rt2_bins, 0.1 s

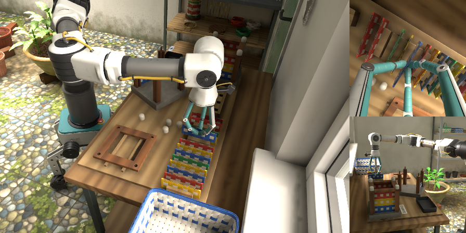R 475 -660 861, 4 5 -100, -51 -86 -6, 0, tips 0 -9 199, 4 3 199, -4 3 199. Base. Camera 247 -1252 1481, 17 73 -67, 98 -19 5

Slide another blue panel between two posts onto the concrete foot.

0 126 145 136 127 129 121 242 128 128 128 128 128 128 128 128 128 128 128 128
